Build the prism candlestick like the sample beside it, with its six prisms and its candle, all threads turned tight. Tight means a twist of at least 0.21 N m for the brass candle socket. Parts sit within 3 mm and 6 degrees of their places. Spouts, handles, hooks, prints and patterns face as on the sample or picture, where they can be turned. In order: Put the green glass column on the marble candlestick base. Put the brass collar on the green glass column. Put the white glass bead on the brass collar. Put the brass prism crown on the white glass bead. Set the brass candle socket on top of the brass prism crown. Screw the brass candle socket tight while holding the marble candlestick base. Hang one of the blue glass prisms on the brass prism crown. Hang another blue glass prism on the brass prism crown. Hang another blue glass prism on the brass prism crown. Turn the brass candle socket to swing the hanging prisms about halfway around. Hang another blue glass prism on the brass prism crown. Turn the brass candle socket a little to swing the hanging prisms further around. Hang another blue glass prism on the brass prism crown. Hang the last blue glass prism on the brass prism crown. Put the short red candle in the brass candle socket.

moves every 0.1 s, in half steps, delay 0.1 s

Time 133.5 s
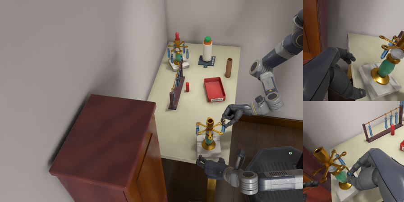C547 R556771457434554448438500578000t516536625i516557626m507544567r490541560l478540554e617764536 L536786421500564577599508493076t515499625i524408626m506408625r490460566l479461560e639762376

R502498502m499500501r500500501l501500501
hold
R498498500
R492500499500496500500
R486500499500494500500
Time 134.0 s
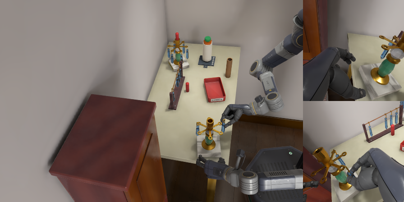C547 R556770457434554448438501578000t516536625i517557626m506544568r490541560l479540555e617764536 L536786421500564577599508493076t515499625i524408626m506408625r490460566l479461560e639762376

R486500497
R490502495
R496504498
R500506500
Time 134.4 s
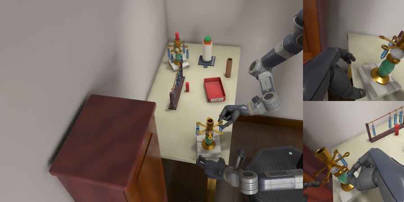C547 R553771456436555446436501577000t516536625i517557626m506544568r490541560l479540555e615763536 L536786421500564577599508493076t515499625i524408626m506408625r490460566l479461560e639762376

R502508502
R502508502
R502508502
hold
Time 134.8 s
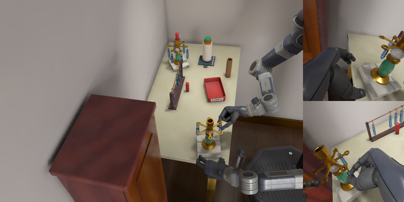C547 R552773456436554446436501577000t516536625i517557626m506544568r490541560l479540555e616763536 L536786421500564577599508493076t515499625i524408626m506408625r490460566l479461560e639762376

hold
hold
Rt500504499i500497499
Rt500501500i500499500
Rt500499500i500501500
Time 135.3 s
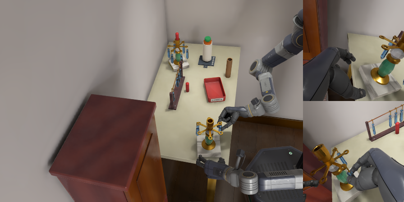C547 R552773456436554446436501577000t516536625i516557626m506544568r490541560l479540555e616763536 L536786421500564577599508493076t515499625i524408626m506408625r490460566l479461560e639762376

Rt500497500i500502500
Rt500496500i500504500
Rt500494500i499506500m500500501r500500501l500500501
R502500502t500496500m500499503r500500502l500500502
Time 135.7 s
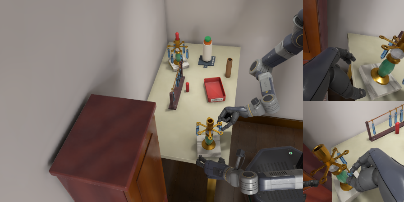C547 R552773456436554446436501577005t516532625i516560626m506544568r490541560l479540555e616763536 L536786421500564577599508493076t515499625i524408626m506408625r490460566l479461560e639762376

Rm500499504
Rr500500502l500500502
Rm500500502r500500502
Rm500500502l500500502
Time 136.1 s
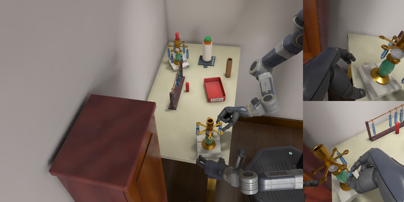C547 R552773456436554446436501577009t515529625i516564626m506543572r490541563l479540557e616763536 L536786421500564577599508493076t515499625i524408626m506408625r490460566l479461560e639762376

Rr499500502
Rm500501502
Rr500499501l500499501
Rr500499501
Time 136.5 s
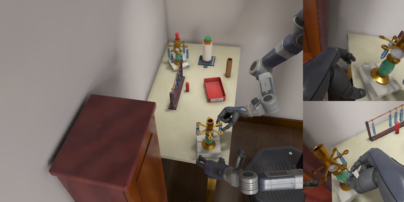C547 R552774456436554446436501577010t515529625i516564626m506543574r490541565l478540559e616763536 L536786421500564577599508493076t515499625i524408626m506408625r490460566l479461560e639762376

hold
hold
Rl501500500
hold
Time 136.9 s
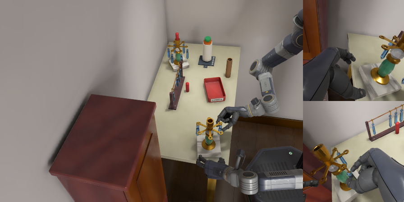C547 R552774456436554446436501577010t515529625i516564626m506544575r490540566l478539559e616763536 L536786421500564577599508493076t515499625i524408626m506408625r490460566l479461560e639762376

hold
hold
R521494516
R535490536e517498532
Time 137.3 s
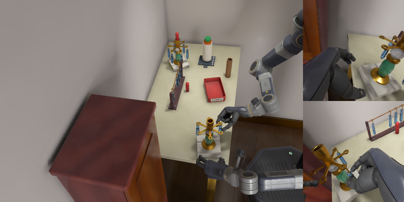C547 R553773456436554446436500577010t515529625i516564626m506544575r490540566l479539559e616763536 L536786421500564577599508493076t515499625i524408626m506408625r490460566l479461560e639762376

R522490560500508502500e516492542
R502492581502518500500e516490544
R483498591500524500500e516488540
R469500595500528500500e514488538
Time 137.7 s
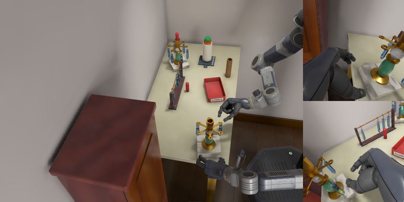C547 R556772471431554452443500582010t515529625i516564626m506544575r490540566l479539559e620762545 L536786421500564577599508493076t515499625i524408626m506408625r490460566l479461560e639762376

R465502595500530500500e515490532
R467500595500530500500e516492526
R467500595500530500500e520496520
R465500595500530500500e538510506
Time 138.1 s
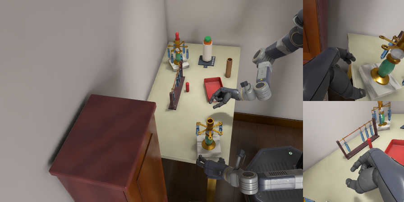C547 R548772490423554466460500592010t515529625i516564626m506544575r490540566l479539559e624760553 L536786421500564577599508493076t515499625i524408626m506408625r490460566l479461560e639762376

R465502595500530500500e536512500
R465502595500530500500e518504504
R465500595502528500500e503498506
R465500595502528500500e497498506
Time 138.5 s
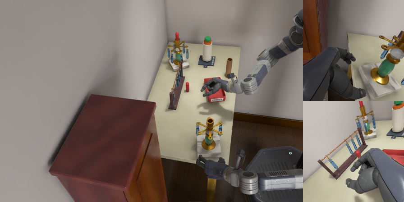C547 R539772515417554487485500599010t515529625i516564626m506544575r490540566l479539559e630761554 L536786421500564577599508493076t515499625i524408626m506408625r490460566l479461560e639762376

R465500595500530500500e492496503
R465500593500530500500e484492502
R465500593500528500500e477490506
R463502593500528500500e471486507
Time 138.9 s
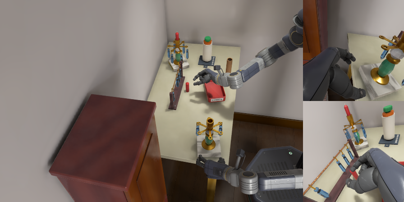C547 R530773537416555506507500600010t515529625i516564626m506544575r490540566l479539559e629760556 L536786421500564577599508493076t515499625i524408626m506408625r490460566l479461560e639762376

R459504586500526500500e465484505
R458510576500524500500e462482502
R461516552500514502500e464484500
R465516527500506502500
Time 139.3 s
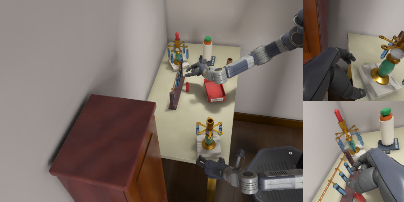C547 R521775556419555521526500597010t515529625i516564626m506544575r490540566l479539559e622756557 L536786421500564577599508493076t515499625i524408626m506408625r490460566l479461560e639762376

R483510510
hold
hold
hold
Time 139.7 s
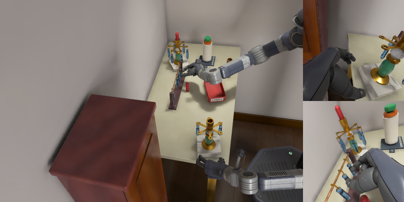C547 R517777558419554522527500596010t515529625i516564626m506544575r490540566l479539559e618755557 L536786421500564577599508493076t515499625i524408626m506408625r490460566l479461560e639762376

hold
hold
R500498498
hold
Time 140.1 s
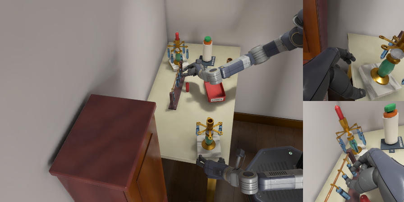C547 R517777558419554522527500596010t515529625i516564626m506544575r490540566l479539559e618755557 L536786421500564577599508493076t515499625i524408626m506408625r490460566l479461560e639762376

hold
hold
R502500500
R498504502
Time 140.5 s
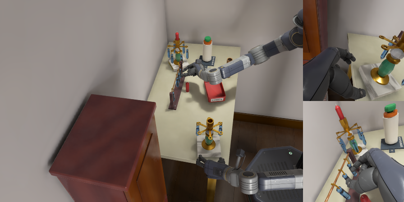C547 R517777558419554522527500596010t515529625i516564626m506544575r490540566l479539559e618755556 L536786421500564577599508493076t515499625i524408626m506408625r490460566l479461560e639762376

R492510503
R483512504
R477514506
R479514506
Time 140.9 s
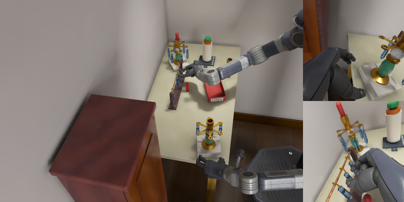C547 R514780558419554522527500596010t515529625i516564626m506544575r490540566l479539559e617754556 L536786421500564577599508493076t515499625i524408626m506408625r490460566l479461560e639762376

R485510507
R494504503
hold
hold
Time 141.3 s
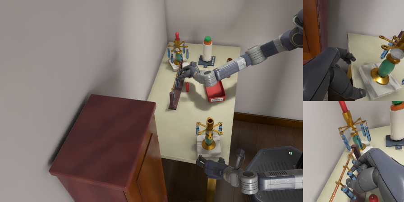C547 R511782559419554522527500596010t515529625i516564626m506544575r490540566l479539559e614754555 L536786421500564577599508493076t515499625i524408626m506408625r490460566l479461560e639762376

hold
Rt499506500i500493500
hold
Rt500506500i501492500
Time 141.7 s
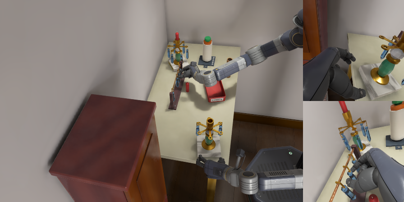C547 R511782559419554522527500596006t515532625i515561626m506544575r490540566l479539559e614754555 L536786421500564577599508493076t515499625i524408626m506408625r490460566l479461560e639762376

Ri501494500
Rt501505498i501494498m500500499
Ri501494497m500500497r500500497l500500498
Rt500506498
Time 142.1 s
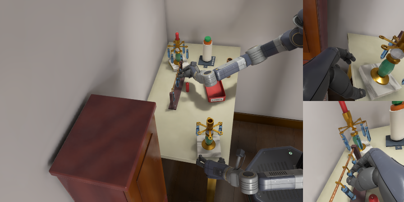C547 R511782559419554522527500596001t515534625i516556626m506544574r490540566l479539559e614754555 L536786421500564577599508493076t515499625i524408626m506408625r490460566l479461560e639762376

Ri500497498m500500497r500500497l500500497
Rm500500497r500501498
hold
hold
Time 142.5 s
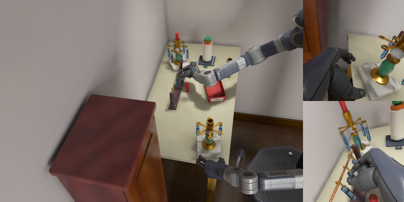C547 R511782559419554522527500596001t515535624i516557625m506544571r490541562l478539556e614754555 L536786421500564577599508493076t515499625i524408626m506408625r490460566l479461560e639762376

Ri501496499m500500499r500500499l500501499
hold
hold
R502492500
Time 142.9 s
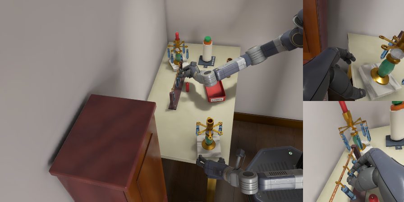C547 R511782559419554522527500596001t515535624i516557625m506544569r490541561l478540555e614754555 L536786421500564577599508493076t515499625i524408626m506408625r490460566l479461560e639762376

R502488500
R502486500
R504486500
R506490499
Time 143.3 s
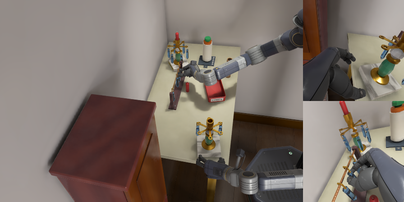C547 R511780559419554522527500596000t515535624i516557625m506544569r490541561l478540555e614753555 L536786421500564577599508493076t515499625i524408626m506408625r490460566l479461560e639762376

R510494497
R520496496e508500505
R529496493
R539492490500496498500
